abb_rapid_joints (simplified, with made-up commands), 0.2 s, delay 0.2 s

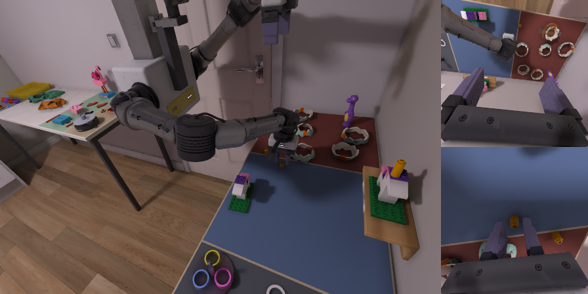R joints 94 21 -109 87 95 -73 -25, 561 -75 41, 0 0 -100, -100 0 0, 29. L joints 126 -2 -91 51 121 -111 55, 523 -46 467, 0 0 -100, 5 100 0, 94. Torso joints 311. Base. Camera 681 -679 601, -42 66 -62, 89 43 -15
T_ROB_R: MoveAbsJ [94.2,21.5,-108.6,87.5,94.9,-73.2,-25.2], v10, fine, tool0;
T_ROB_R: g_MoveTo 29.4;
T_ROB_L: MoveAbsJ [126.1,-1.6,-90.5,50.6,120.5,-110.9,55.2], v10, fine, tool0;
T_ROB_L: g_MoveTo 94.0;
Set_torso [311.5];
Set_base [0.0,0.0,0.0];

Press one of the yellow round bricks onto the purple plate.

T_ROB_R: MoveAbsJ [92.7,20.8,-110.3,86.5,94.0,-71.0,-25.2], v40, fine, tool0;
T_ROB_R: g_MoveTo 1.3;
T_ROB_L: MoveAbsJ [126.1,-1.5,-90.6,50.9,120.5,-110.8,55.4], v10, fine, tool0;
Set_torso [312.4];
